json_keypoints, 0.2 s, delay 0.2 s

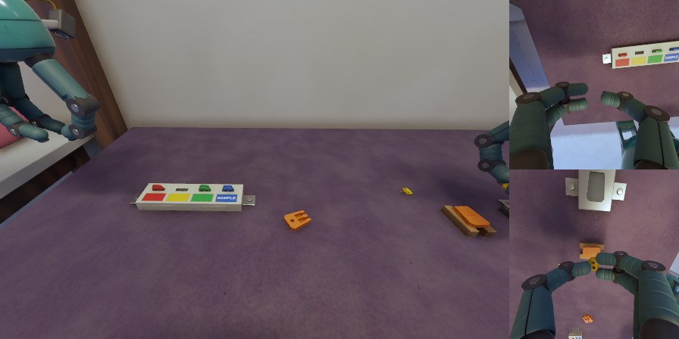R 385 -333 74, -1 0 -100, -99 -11 1, 5, tips 0 -13 128, 12 10 130, -12 9 130. L 415 240 132, -1 0 -100, -18 -98 0, 16, tips 0 17 130, 12 -16 130, -12 -16 130. Base. Head 0 36. Camera 195 0 243, 81 0 -59, 0 -100 0
{"right": {"points": [385.9, -333.3, 193.5, 397.6, -331.7, 73.5, 372.6, -334.4, 73.6], "thumb": [0.0, -12.5, 128.1], "index": [11.5, 10.0, 130.4], "middle": [-11.5, 9.4, 130.3]}, "left": {"points": [416.6, 239.9, 251.7, 412.3, 221.8, 131.8, 418.6, 257.4, 131.7], "thumb": [0.0, 17.4, 129.7], "index": [11.5, -15.9, 130.4], "middle": [-11.5, -16.0, 130.3]}, "base": [0.0, 0.0, 0.000], "head": [0.001, 0.629]}

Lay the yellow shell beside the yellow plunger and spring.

{"right": {"points": [414.1, -316.8, 197.4, 420.6, -307.9, 77.4, 407.7, -325.3, 77.4], "thumb": [0.0, -11.0, 127.5], "index": [11.5, 8.6, 128.8], "middle": [-11.5, 7.6, 129.4]}, "left": {"points": [416.6, 240.0, 251.7, 412.3, 221.7, 131.8, 418.7, 257.5, 131.6], "thumb": [0.0, 16.7, 129.7], "index": [11.5, -16.0, 130.3], "middle": [-11.5, -15.3, 130.2]}, "base": [-0.1, 0.1, 0.000], "head": [0.000, 0.626]}
